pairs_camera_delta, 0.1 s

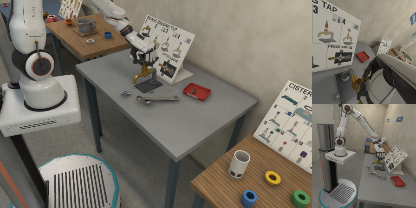R -56 -200 1199, 0 79 61, 98 12 -16, 6, tips 24 44 155, 26 80 157, 9 62 105, -14 57 94, -30 56 85. Base. Camera 1570, 4 -78 -62

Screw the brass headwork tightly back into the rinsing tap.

position x=+0 y=+0 z=+0 rotation rx=+0.6 ry=-3.2 rz=-3.1 grip=-4 thumb thumb_x=+0 thumb_y=+5 thumb_z=-2 index index_x=+0 index_y=-3 index_z=-2 middle middle_x=+0 middle_y=+0 middle_z=+0 ring ring_x=+0 ring_y=+0 ring_z=-1 little little_x=+0 little_y=+0 little_z=-1 | base forward=+0 left=+0 turn_left=+0.0
